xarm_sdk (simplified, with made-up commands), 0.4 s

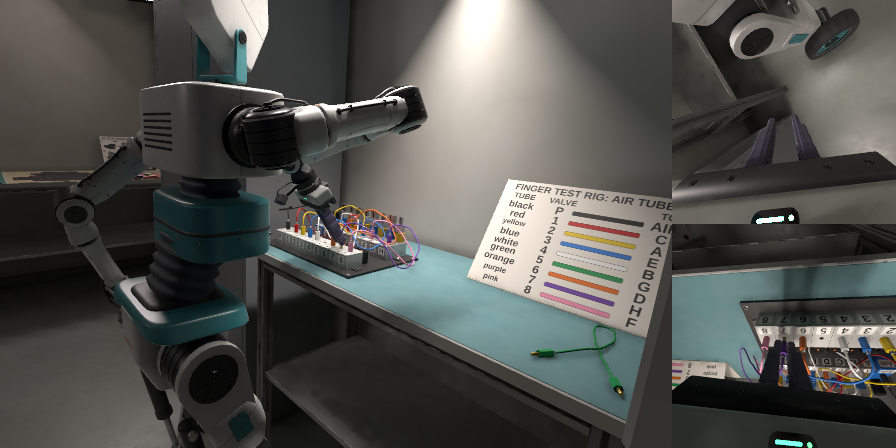R 390 -44 935, 55 -12 -83, 21 98 0, 12. L 63 372 513, 49 -19 -85, -77 36 -52, 30. Base. Camera -325 -834 1207, 65 73 -21, 75 -65 5
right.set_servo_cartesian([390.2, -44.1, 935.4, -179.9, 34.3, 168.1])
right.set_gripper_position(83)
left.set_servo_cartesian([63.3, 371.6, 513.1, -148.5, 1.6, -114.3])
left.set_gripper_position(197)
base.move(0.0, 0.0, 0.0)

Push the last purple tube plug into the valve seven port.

right.set_servo_cartesian([390.1, -44.1, 929.8, -179.9, 34.4, 168.1])
right.set_gripper_position(1)
left.set_servo_cartesian([63.4, 371.6, 513.0, -148.5, 1.6, -114.3])
